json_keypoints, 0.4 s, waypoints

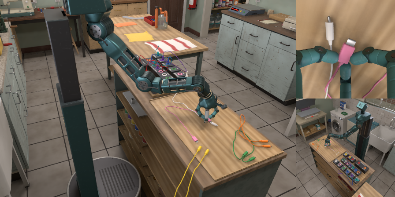R 527 -336 918, 1 -5 -100, -100 8 -1, 14, tips 0 -21 136, 15 8 135, -7 4 135. Base. Camera -170 -1155 1717, 34 77 -54, 92 -39 1
{"arm": {"points": [526.2, -330.4, 1038.3, 544.1, -337.2, 918.6, 510.4, -334.5, 918.2], "thumb": [0.0, -20.9, 136.5], "index": [14.6, 8.4, 135.0], "middle": [-6.7, 3.9, 134.9]}, "base": [0.0, 0.0, 0.000]}

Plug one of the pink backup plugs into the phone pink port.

{"arm": {"points": [584.5, -286.9, 1034.3, 601.8, -299.9, 915.9, 583.0, -306.8, 915.6], "thumb": [0.0, -14.8, 133.8], "index": [10.8, 6.3, 131.6], "middle": [-2.2, 1.7, 130.8]}, "base": [0.0, 0.0, 0.001]}
